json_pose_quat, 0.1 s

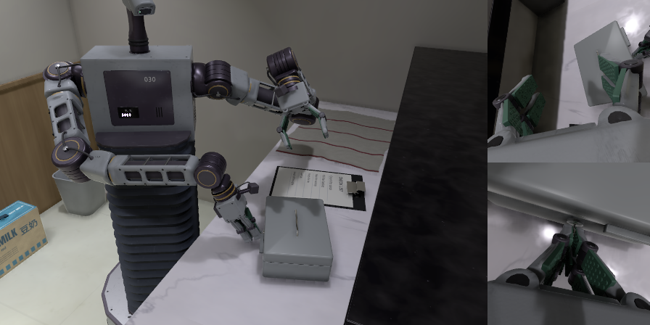R 497 342 937, 6 47 -88, 99 -16 -2, 2. L 432 488 1199, 70 20 -68, -12 -91 -39, 90. Camera 1341 253 1638, -87 7 -49, 7 100 1
{"right": {"position": [0.497, 0.342, 0.937], "rotation": [0.164, -0.739, -0.627, -0.182], "gripper": 0.002}, "left": {"position": [0.432, 0.488, 1.199], "rotation": [0.163, -0.908, 0.131, -0.363], "gripper": 0.090}}

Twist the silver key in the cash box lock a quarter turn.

{"right": {"position": [0.497, 0.342, 0.939], "rotation": [0.103, -0.720, -0.644, -0.239], "gripper": 0.000}}
